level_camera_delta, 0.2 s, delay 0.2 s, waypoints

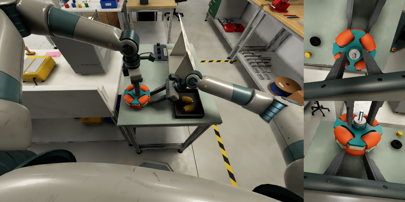R -5 565 397, -77 64 4, 5 0 100, 55. L -82 494 402, -1 100 0, 28 0 -96, 49. Base. Head 8 56. Camera 589, 0 83 55, 100 0 0

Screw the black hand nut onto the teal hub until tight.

R499500500500500499490 L500486500500502499501 B500500500 E497499
